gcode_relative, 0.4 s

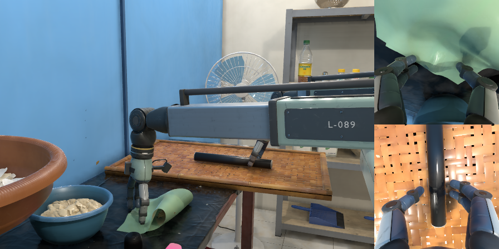R 484 -452 47, 38 0 -93, -1 -100 0, 50, tips 0 -34 146, 12 34 147, -12 34 147. L 697 25 17, 8 5 -100, -66 75 -1, 78, tips 0 48 146, 12 -47 146, -12 -47 147. Camera 256 807 415, 35 -92 -18, -93 -36 0

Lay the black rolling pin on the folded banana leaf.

T1 G91 G1 X-0.3 Y-0.1 Z-1.6 A0.0 B0.0 C0.0 S38.8
T1 M100 (thumb) 0.0 7.1 0.2
T1 M100 (index) 0.0 -6.7 -0.3
T1 M100 (middle) 0.0 -5.7 -0.2
T2 G91 G1 X0.0 Y0.0 Z0.0 A0.0 B0.0 C0.0 S77.3
